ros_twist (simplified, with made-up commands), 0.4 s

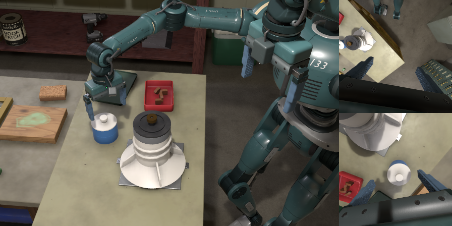R 604 -311 141, -1 1 -100, 99 14 0, 110. L 463 198 532, 0 0 -100, 0 100 0, 110. Base. Camera 924 592 1002, -38 -62 -68, -86 51 1

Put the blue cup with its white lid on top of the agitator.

right_twist: {linear: {x: 0.019, y: -0.046, z: -0.071}, angular: {x: -0.01, y: 0.01, z: -0.53}}
right_gripper: {position: 0.110}
left_twist: {linear: {x: 0.000, y: 0.000, z: 0.000}, angular: {x: 0.00, y: 0.00, z: 0.00}}
left_gripper: {position: 0.110}
cmd_vel: {linear: {x: 0.000, y: 0.000}, angular: {z: 0.000}}
